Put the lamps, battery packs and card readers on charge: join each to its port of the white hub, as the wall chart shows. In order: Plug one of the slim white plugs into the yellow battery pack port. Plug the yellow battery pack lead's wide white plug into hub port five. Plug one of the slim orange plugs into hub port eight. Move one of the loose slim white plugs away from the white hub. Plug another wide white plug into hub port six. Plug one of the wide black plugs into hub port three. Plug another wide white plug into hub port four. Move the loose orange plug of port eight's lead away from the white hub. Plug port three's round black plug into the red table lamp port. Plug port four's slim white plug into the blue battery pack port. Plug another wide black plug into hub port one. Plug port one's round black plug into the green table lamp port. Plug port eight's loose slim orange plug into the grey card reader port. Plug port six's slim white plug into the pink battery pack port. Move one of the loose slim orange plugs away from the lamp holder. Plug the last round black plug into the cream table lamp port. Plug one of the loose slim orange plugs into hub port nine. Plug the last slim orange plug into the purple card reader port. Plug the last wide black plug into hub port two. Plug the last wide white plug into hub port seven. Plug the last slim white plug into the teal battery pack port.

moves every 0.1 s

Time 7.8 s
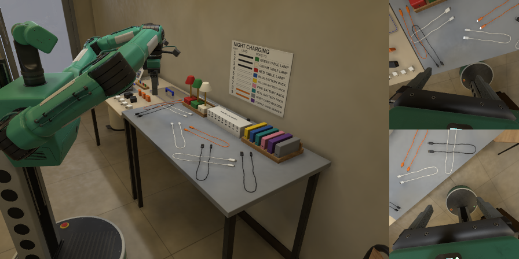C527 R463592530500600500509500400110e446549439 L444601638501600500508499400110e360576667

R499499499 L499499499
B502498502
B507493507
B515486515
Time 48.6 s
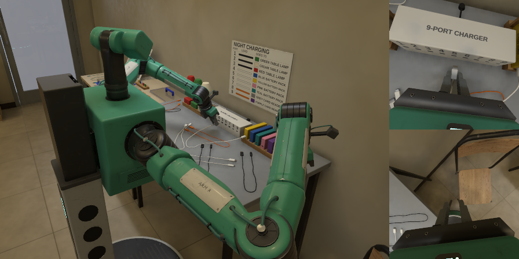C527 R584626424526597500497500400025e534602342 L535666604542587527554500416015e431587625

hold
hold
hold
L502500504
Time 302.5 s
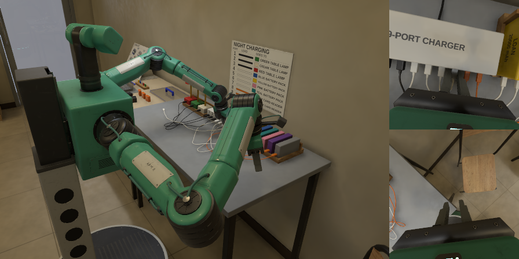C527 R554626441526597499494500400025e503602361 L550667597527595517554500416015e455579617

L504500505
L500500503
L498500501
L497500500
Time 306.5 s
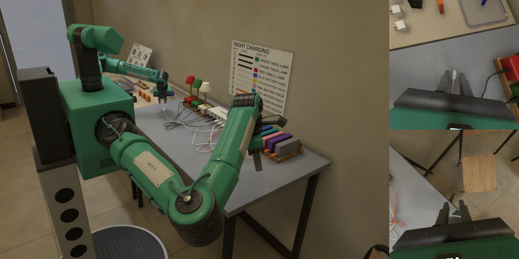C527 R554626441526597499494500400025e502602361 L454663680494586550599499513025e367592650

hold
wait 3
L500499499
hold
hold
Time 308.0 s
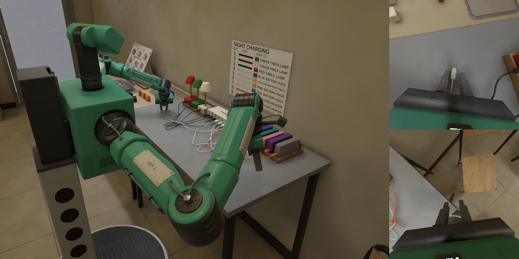C527 R554626441526597499494500400025e502602361 L456675680491586550599501516025e372596651

hold
L500501500
hold
hold
L499500500500500500496
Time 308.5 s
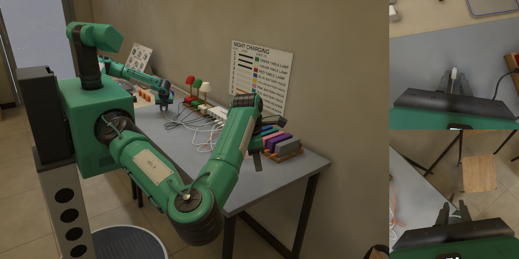C527 R554626441526597499494500400025e502601361 L456676680492586550599500516024e372597651

L499500499500500500476
hold
hold
hold
L499499499
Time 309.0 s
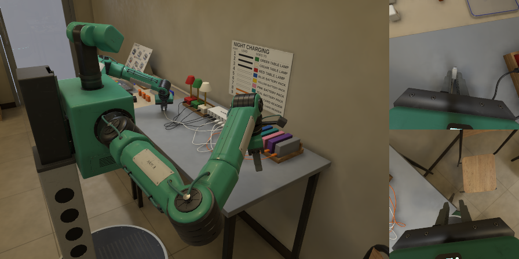C527 R554626441526597499494500400025e502601361 L456676680492586550599500516012e372597651

L499496499499501500500
L499490498
L500479496500502500500
L501469493500503500500
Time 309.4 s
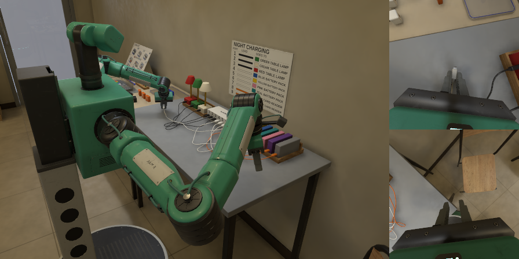C527 R554626441526597499494500400025e502601361 L456670678493587550599501513012e371596651

L504460488500504500500
L507456481500505500500e497486498
L511456473500507500500
L514458465500508500500
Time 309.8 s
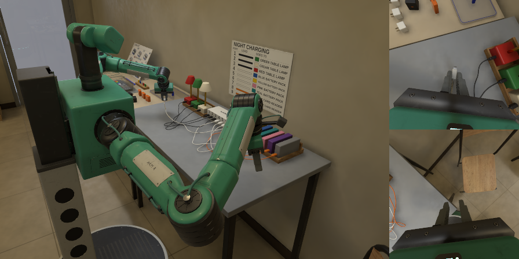C527 R554626441526597499494500400025e502602361 L460653669498587550600500505012e368591650

L518460460500508500500
L519463458500508500500
L520464456500508501500e521481501
L520465456500509500500e524479499
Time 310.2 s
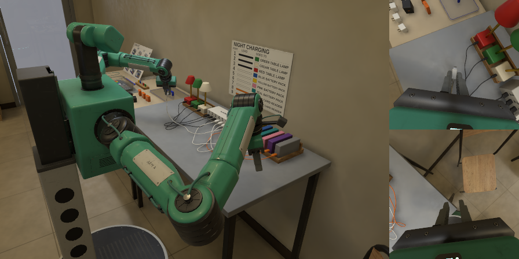C527 R554626441526597499494500400025e502601361 L467637651503586550600500493012e374585650

L521466455500509500500e527478498
L521469455500509500500e529480497
L524472453500509500500e534479496
L526477451499510500500e537480494
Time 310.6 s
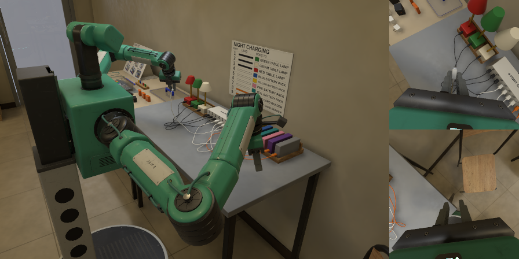C527 R554626441526597499494500400025e502601361 L476625632510586550598501480012e386576649

L527482450499510500500e540480492
L528484450500511500500e542481490
L529485450500511500500e543482488
L529485449499511500500e544482484
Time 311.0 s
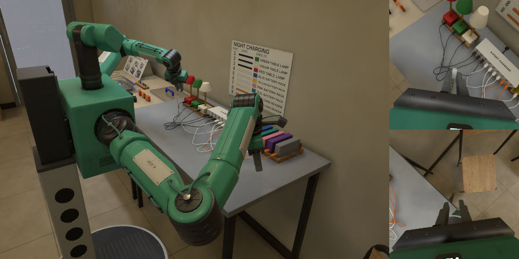C527 R554626441525597499494500400025e502601361 L488619610517586547594501465012e403568644

L529484449499511499500e544483481
L529485449500511499500e543484480
L529486450500512500500e543486477
L530488451500512500500e542488475
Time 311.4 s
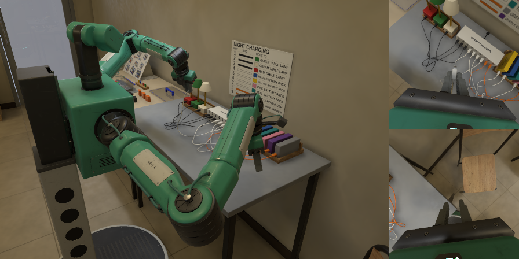C527 R555626441526597499494500400025e502601361 L500613588524587544587501450012e421561634

L531492453499511500500e541492475
L534498455499510499500e541496474
L537508459500510499500e541502475
L539515463500511499500e541508474
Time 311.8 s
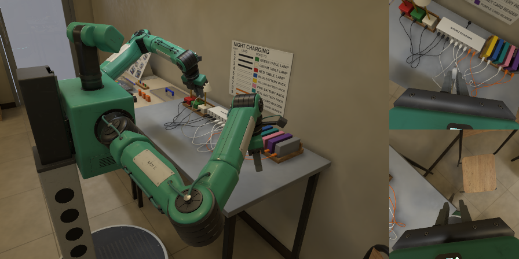C527 R554626441526597499494500400025e502601361 L514614569530587540578501438012e438559623

L541520466500510500500e540512474
L542523467499510500500e539515473
L543524466499510499500
L543523467500510499500
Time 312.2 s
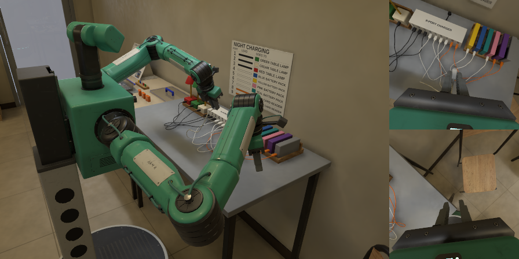C527 R555626441525597499494500400025e502601361 L532623554535587534569501427012e454564611

L542524468500510499500
L543526470500510499500e531521469
L541530476500508499500e526522472
L539533485500507499500e523526476
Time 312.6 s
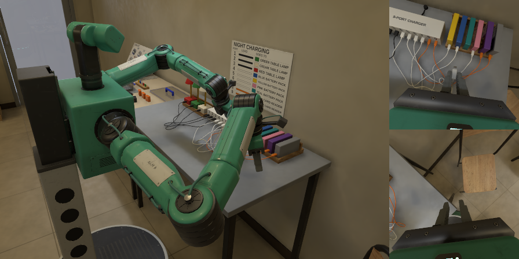C527 R555626441526597499494500400025e502601361 L549635542539587530559501419012e467572598

L536539495499505499500e519530482
L534543504499504499500
L532545510
L529544513500502499500
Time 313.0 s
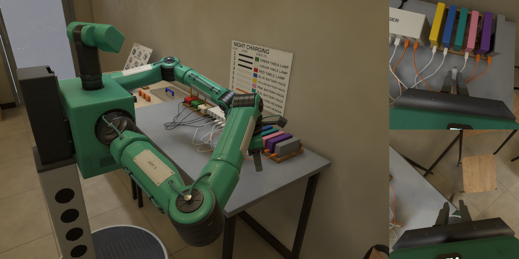C527 R555626441526597499494500400025e502601361 L564653542541587527555500417012e473585591

L525539513
L520532512500501499500e507524490
L513523510e505517492
L507514508e503512495
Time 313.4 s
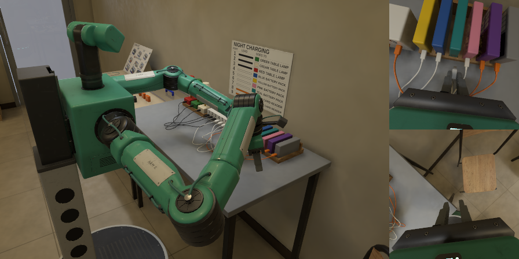C527 R555626441525597499494500400025e502601361 L572665546542587526554500416012e476595587

L503507505e502506496
L501502503e501505498
Le500503499
hold
